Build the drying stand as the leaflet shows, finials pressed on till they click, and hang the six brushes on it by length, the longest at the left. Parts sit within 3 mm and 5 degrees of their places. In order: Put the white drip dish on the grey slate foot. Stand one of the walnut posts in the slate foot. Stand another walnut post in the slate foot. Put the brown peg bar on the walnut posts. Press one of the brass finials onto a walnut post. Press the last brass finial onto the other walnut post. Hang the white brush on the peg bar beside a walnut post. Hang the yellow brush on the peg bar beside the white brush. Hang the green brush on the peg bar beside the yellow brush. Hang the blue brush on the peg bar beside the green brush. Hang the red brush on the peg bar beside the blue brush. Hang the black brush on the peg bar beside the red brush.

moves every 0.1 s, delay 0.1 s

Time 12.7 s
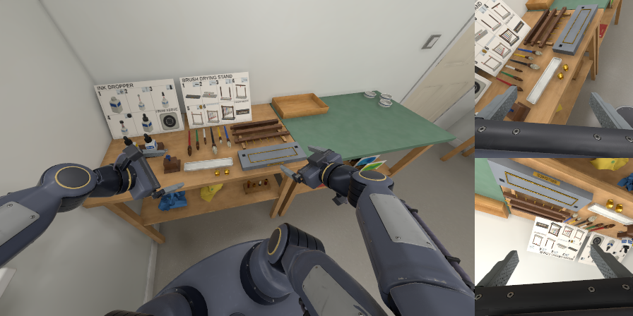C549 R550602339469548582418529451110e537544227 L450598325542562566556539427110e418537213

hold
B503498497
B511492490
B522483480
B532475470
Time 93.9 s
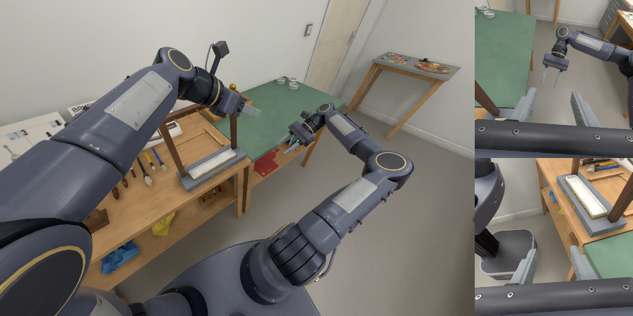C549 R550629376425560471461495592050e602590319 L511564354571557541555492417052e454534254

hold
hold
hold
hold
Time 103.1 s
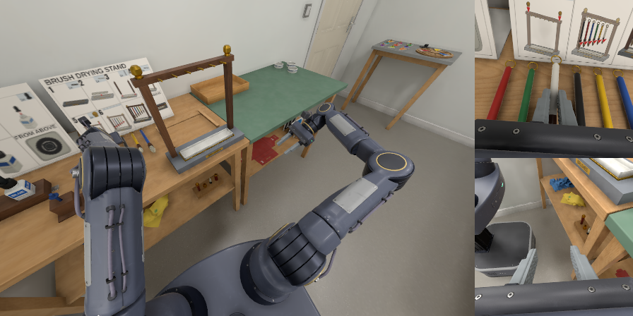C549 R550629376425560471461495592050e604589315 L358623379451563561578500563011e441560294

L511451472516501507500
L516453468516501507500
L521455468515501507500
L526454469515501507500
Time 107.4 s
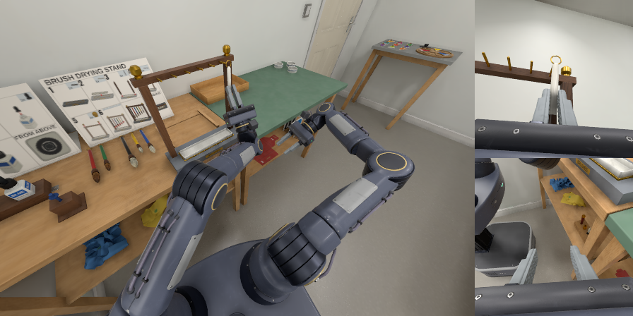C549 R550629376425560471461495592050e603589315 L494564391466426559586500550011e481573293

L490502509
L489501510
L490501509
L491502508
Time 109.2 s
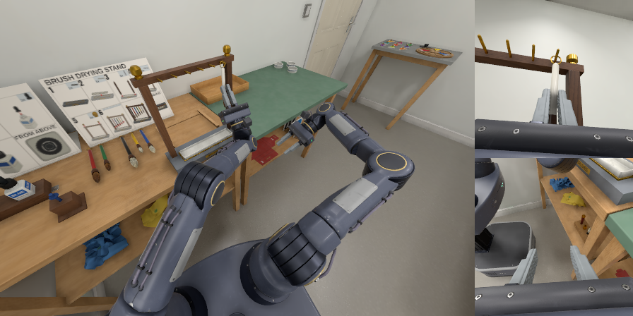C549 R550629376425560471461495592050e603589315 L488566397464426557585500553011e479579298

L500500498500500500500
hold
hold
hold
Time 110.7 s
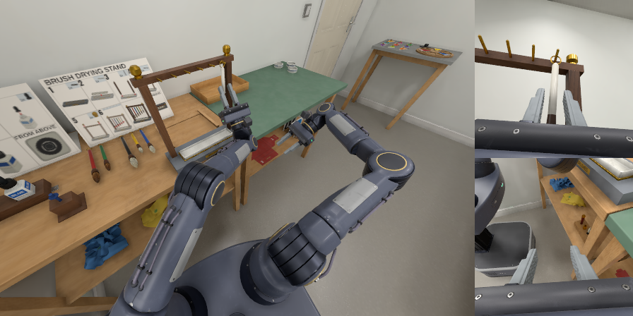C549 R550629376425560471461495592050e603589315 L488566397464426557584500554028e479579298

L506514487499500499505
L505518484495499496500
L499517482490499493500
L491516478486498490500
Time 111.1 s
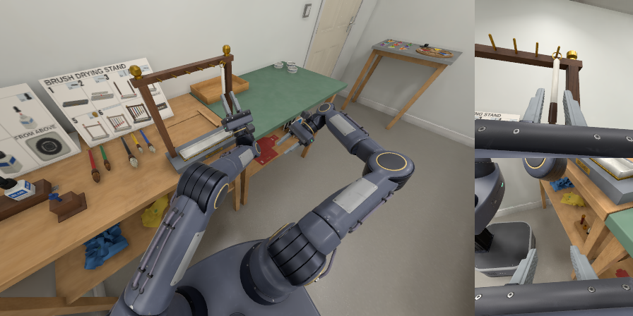C549 R550629376425560471461495592050e603589315 L490573392461431560584500554029e481577296

L484516473485497489500
L477516469484497490500
L471515466484498490500
L465513464484497490500
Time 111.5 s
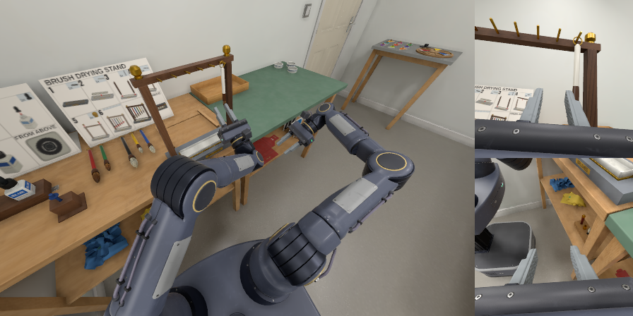C549 R550629376425560471460495592050e603589315 L483580381451452573583501556033e476563288

L461513463484496489500e470466475
L457513463484496489500e467468473
L456513465485497490500
L452512466485497490500
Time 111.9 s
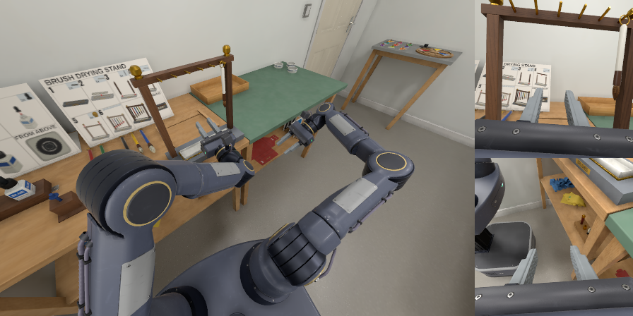C549 R550629376425560471460495592050e603589315 L466586366443478579580502559033e463548278

L452512469486497490500
L449512471486497490500
L448512474486498490500
L447511479486498490500
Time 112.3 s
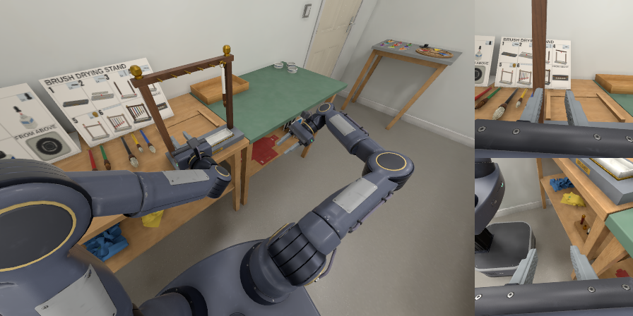C549 R550629376425560471460495592050e604590315 L446591354439502579579504561033e446539266

L447512485486498489500
L446512492487498489500
L445513498487499489500
L447514507488499489500
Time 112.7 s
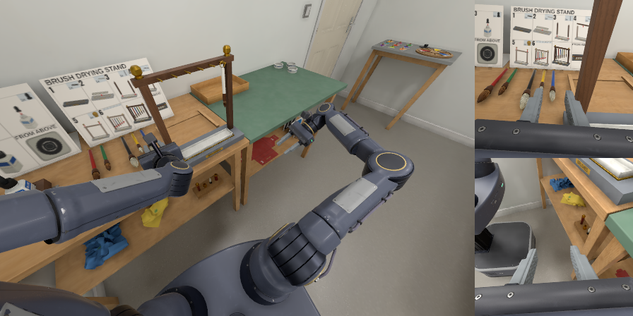C549 R550629376425560471461495592050e604590315 L424597349439527575578504562033e430535251

L450514515489499489500
L454515523490500490500
L457515528491500491500
L461516534492500492500
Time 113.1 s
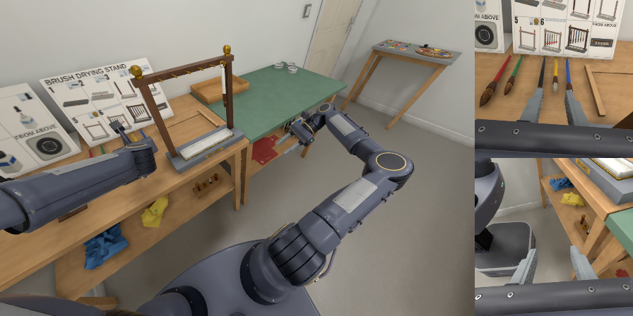C549 R550629376425560471461495592050e604590315 L403603357444547568578502562033e422536249

L465517538493500492500
L468518541493500493500
L471517541494500494500
L473518542494500494500
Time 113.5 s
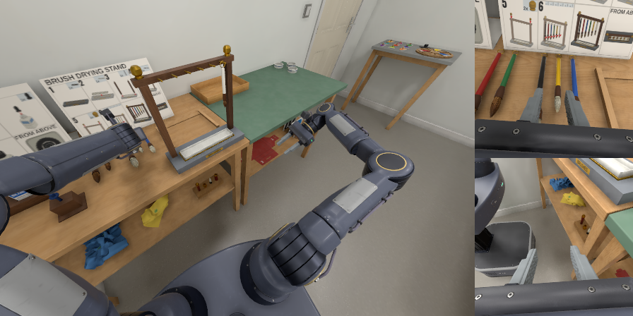C549 R550629376425560471461495592050e604590315 L389610373450560562578501562033e418542263

L476518540495499495500
L482515531496499497500
L489511521497500498500
L495505511
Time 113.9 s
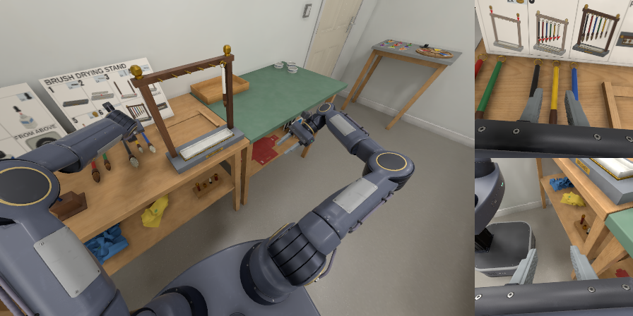C549 R550629376425560471461495592050e604589315 L381617387453567557577500563033e412554278

L498502503
hold
hold
hold
hold
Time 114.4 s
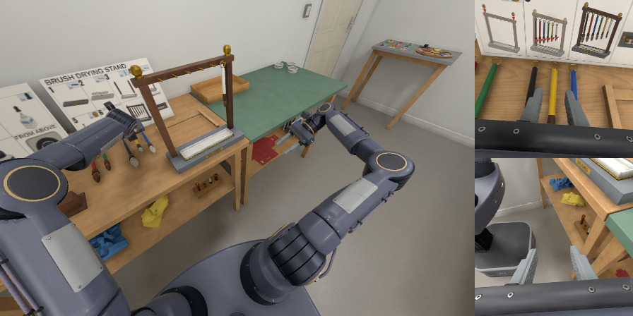C549 R550629376425560471461495592050e604589315 L379618391454568557578501563033e411557282

L501499499
hold
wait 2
L497508502
L494517505501500499500
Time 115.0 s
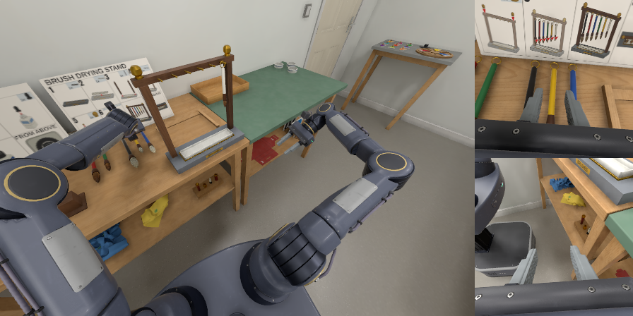C549 R550629376425560471461495592050e604590315 L379618391454568557578501563033e411557282

L493522506
L493521505
L495519505
L495515504
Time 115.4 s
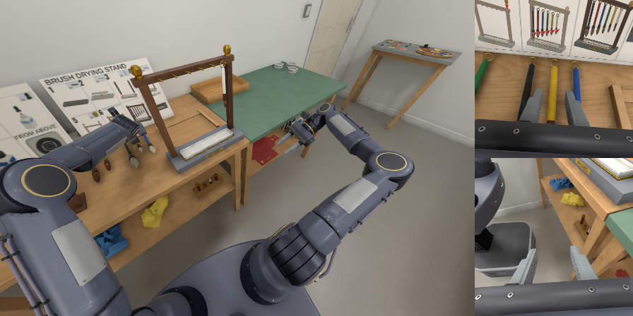C549 R550629376425560471461495592050e604590315 L377625393454568557578499563033e410562285

L497508502
hold
hold
L500499498500500500467
hold
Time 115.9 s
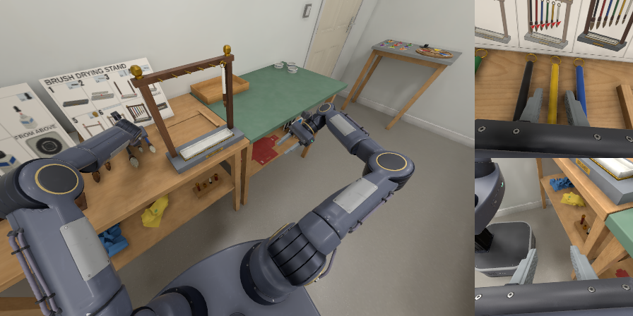C549 R550629376425560471461495592050e604589315 L376631395454568557578499563033e409564287

L499500499
hold
hold
hold
hold
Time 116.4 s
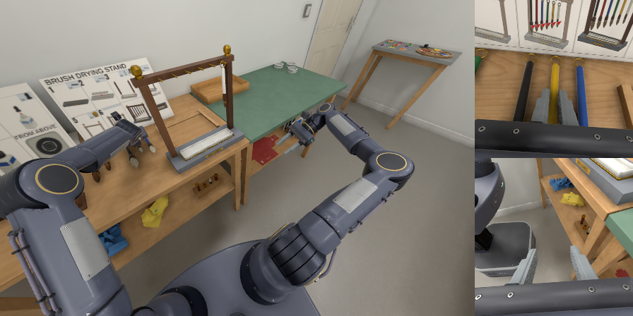C549 R550629376425560471461495592050e604590315 L376631395454568557578500563012e409564288

hold
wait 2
L500487499
L500474497501500501500
L501459492504498503500e509482487
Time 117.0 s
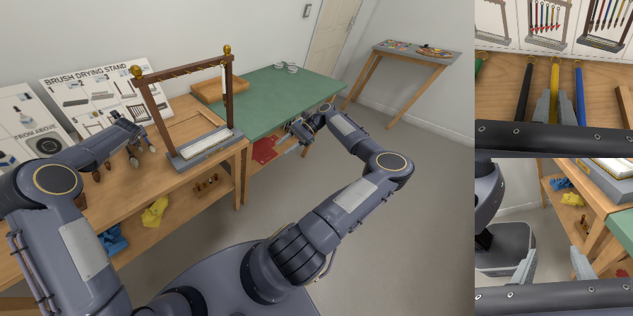C549 R550629376425560471461495592050e604589315 L376628395454568557578500563012e409564287

L503450487506497504500e513475482
L505448480507495505500
L506450473508494506500
L510451469509493507500
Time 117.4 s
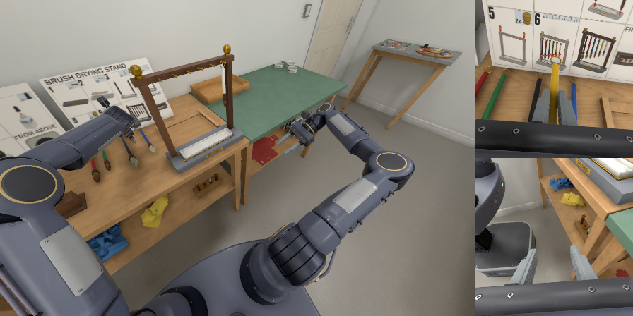C549 R550629376425560471460495592050e604589315 L377608388447559560574499567012e414554279

L513455467509493507500
L517457465510493507500
L520460464511493508500
L523462464511493508500
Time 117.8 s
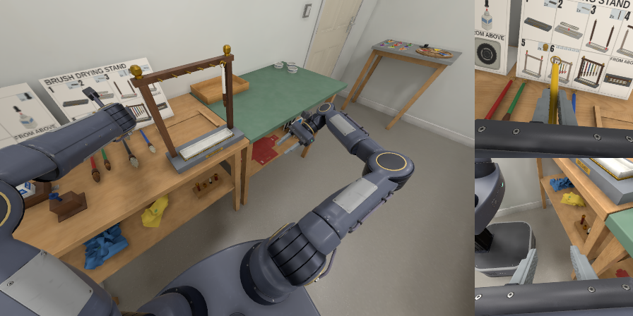C549 R550629376425560471460495592050e604590315 L384589375436545562568496573012e421542265

L527462463512494509500
L530465465512495510500
L534467467512496510500
L539469469513497511500
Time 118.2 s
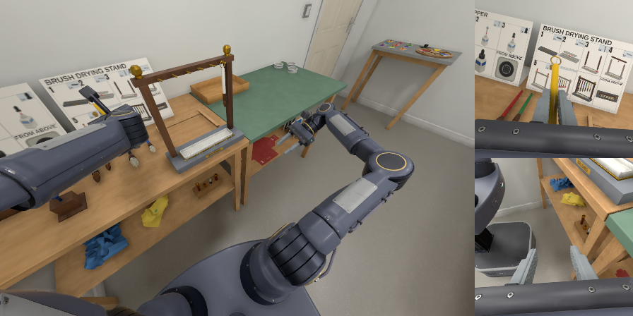C549 R550629376425560471460495592050e604590315 L394575362427527563563492577012e426536251

L541471471513499511500
L545473475513500512500
L549475477514501513500
L552478482514502513500
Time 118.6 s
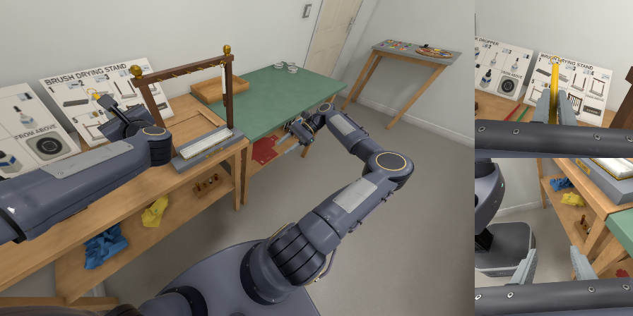C549 R550629376425560471460495592050e604590315 L413562349424500565564487576012e429533244

L555481487513503514500
L556485493513504514500
L558488498513505514500
L558491504512506514500e536505526
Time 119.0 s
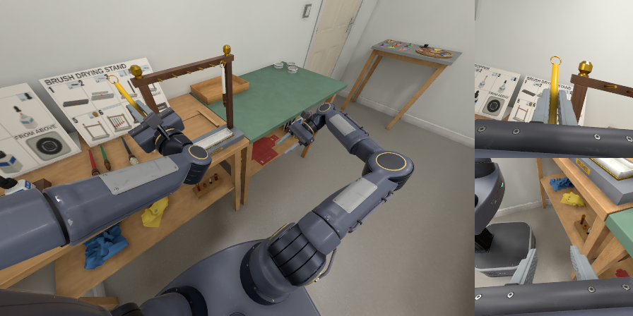C549 R550629376425560471461495592050e604590315 L433555344429476566570486570012e436533248

L557494510512506514500
L555498517511507514500
L553502523510507514500
L547505528510507513500
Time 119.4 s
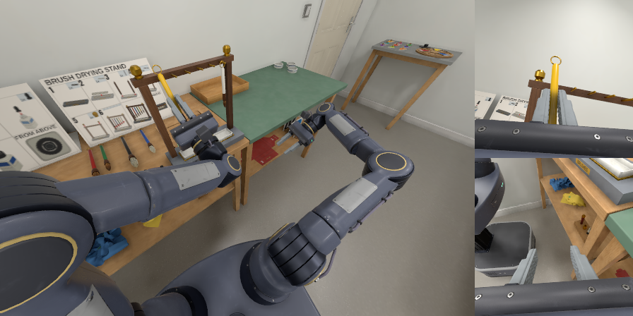C549 R550629376425560471461495592050e603589315 L457553349442452566578489561012e451536259

L542507532509507511500
L537511538508506510500e533529535
L532513542507505509500
L524515544506504508500
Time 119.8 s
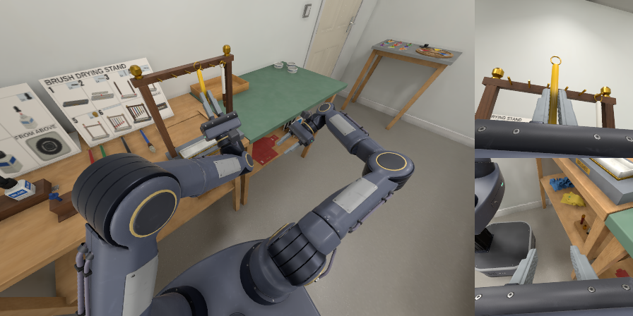C549 R550629376425560471461495592050e603589315 L476556363457435563585495553012e466547274

L517515543504503506500
L510513536503502504500
L505509525502501503500
L501504512
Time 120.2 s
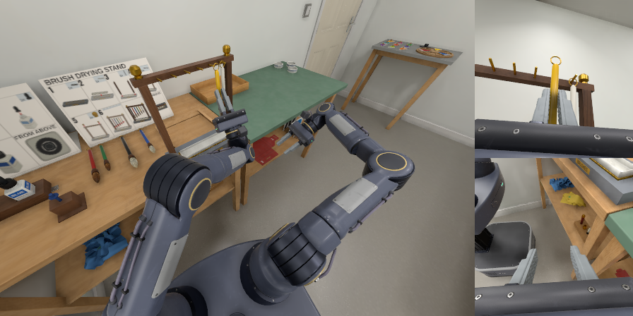C549 R550629376425560471461495592050e603589315 L485563381466426559587499549012e474562288

L499501503
hold
hold
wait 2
L495499503500499500500
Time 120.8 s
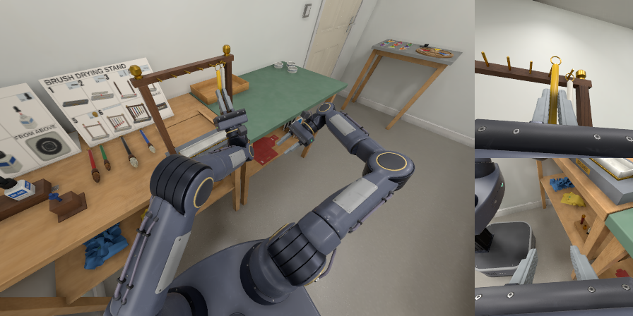C549 R550629376425560471461495592050e603589315 L485564384467426559587500549012e474565290

L490500507
L488502510500499500500
L490502509
L491501508
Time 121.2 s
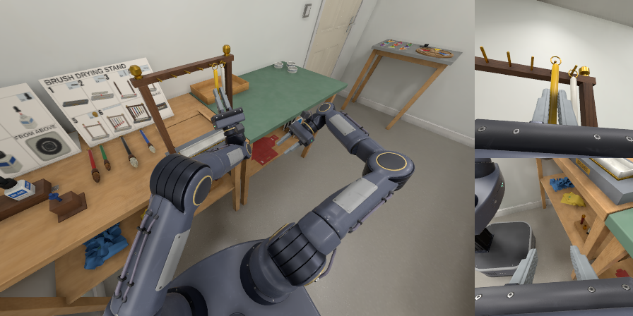C549 R550629376425560471461495592050e603589315 L482564387467426558587500550012e473566292

L492501507
L495503504
L498504501
hold
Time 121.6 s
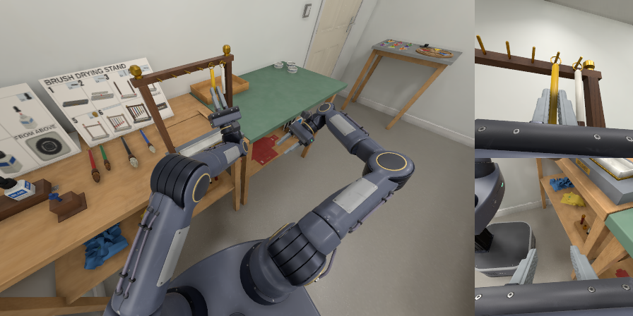C549 R550629376425560471461495592050e604589315 L480565390467426558587500550012e472568294

hold
hold
hold
L499500498
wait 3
L499500498500500499517
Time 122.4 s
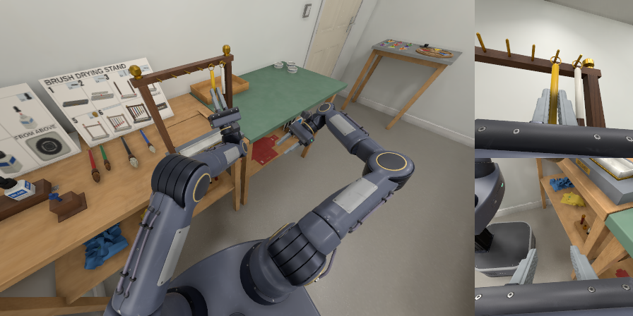C549 R550629376425560471461495592050e603589315 L480566390467426558587500550012e472569295

hold
hold
L500499498
L500499498
hold
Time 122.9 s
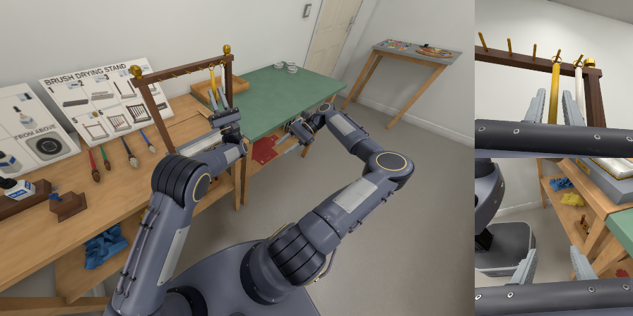C549 R550629376425560471461495592050e603589315 L479566390466426558587500550029e472569295

hold
hold
hold
hold
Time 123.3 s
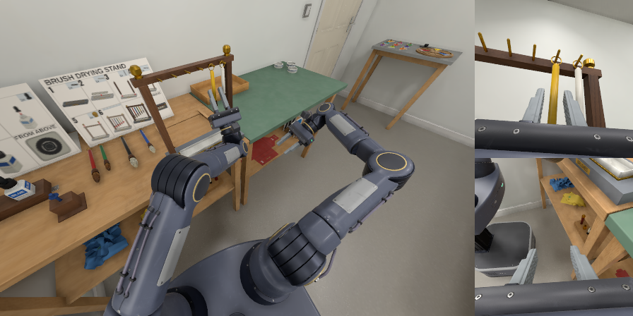C549 R550629376425560471461495592050e603589315 L480566390466426558587500550029e472568295

L503507492e507502498
L506515485499500500505
L504519481495500497500
L497518479490499493500
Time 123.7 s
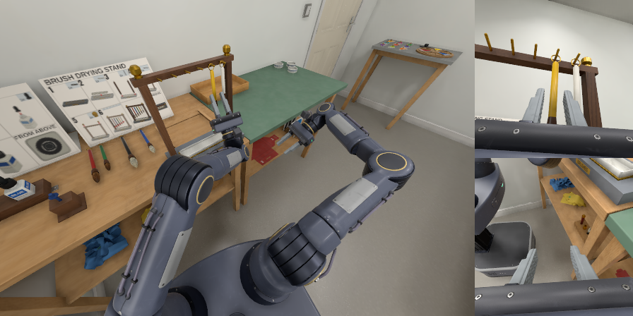C549 R550629376425560471461495592050e603589315 L481570387466427560587500550029e474568294

L488516475486498492500
L480514471484498492500
L472511468483498491500
L467509468483498491500
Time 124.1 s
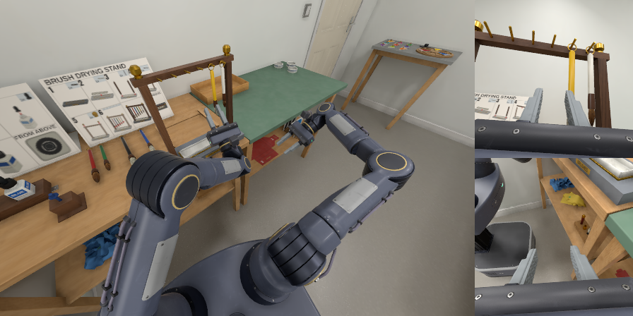C549 R550629376425560471460495592050e603589315 L475577376458446572586501551034e469558287

L462508469483498491500e468468470
L459508469483498491500e466470467
L457508469483498491500e462473465
L453508470483498491500e459476462
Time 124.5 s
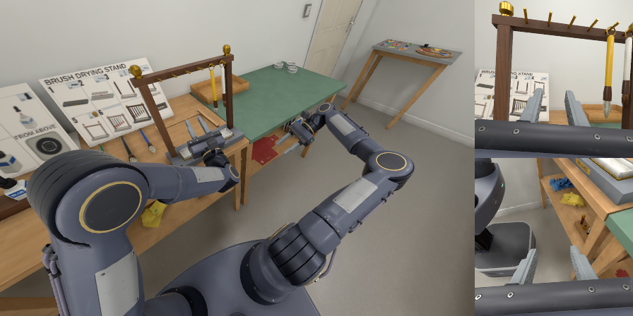C549 R550629376425560471460495592050e603589315 L460581363451471582585504553034e456544274

L450508472483498490500
L450508475483498490500
L447508477483497490500
L447508481484497490500
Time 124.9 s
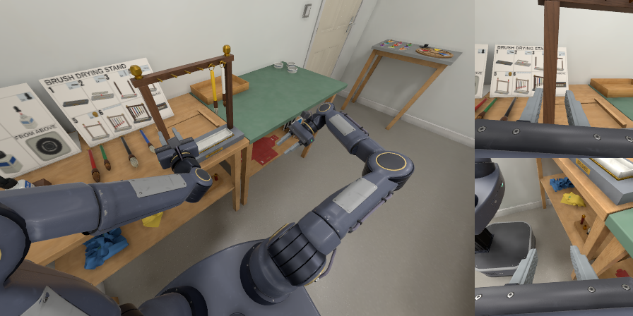C549 R550629376425560471460495592050e604590315 L439585352446499584584505554034e438535257

L446510485485498490500
L446511488486498489500
L446512492486497489500
L445513497486497489500
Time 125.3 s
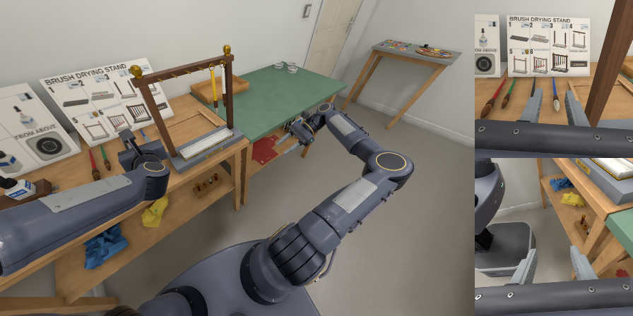C549 R550629376425560471461495592050e604590315 L419589347445522581583505555034e424534240

L447515502488497490500
L447516506489497491500
L448518511490497491500
L451518514491498491500
